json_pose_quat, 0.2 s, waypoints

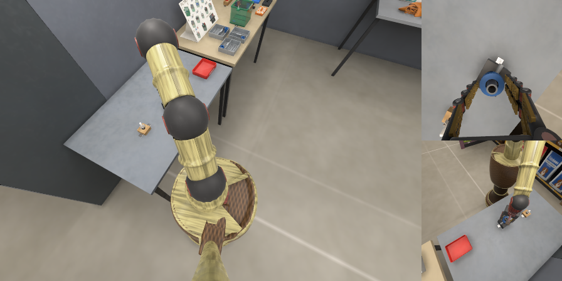R 421 -546 113, 0 -1 -100, -95 -32 0, 66. Camera -9 122 936, 10 -45 -89, -97 -23 0
{"arm": {"position": [0.421, -0.546, 0.113], "rotation": [0.001, 0.813, -0.582, 0.003], "gripper": 0.066}}

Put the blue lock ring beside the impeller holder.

{"arm": {"position": [0.421, -0.547, 0.113], "rotation": [0.000, 0.687, -0.726, 0.003], "gripper": 0.072}}
